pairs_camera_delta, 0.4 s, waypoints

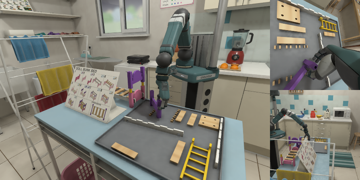R 138 73 774, -17 66 73, 12 75 -65, 43, tips 16 18 124, 21 75 125, 4 75 125. Base. Camera 462, -4 -93 -37

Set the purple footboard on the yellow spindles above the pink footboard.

position x=+2 y=+0 z=+2 rotation rx=-16.3 ry=-5.1 rz=+8.6 grip=-1 thumb thumb_x=+0 thumb_y=+0 thumb_z=+0 index index_x=+0 index_y=+0 index_z=+0 middle middle_x=+0 middle_y=+0 middle_z=+0 | base forward=+0 left=+0 turn_left=+0.0
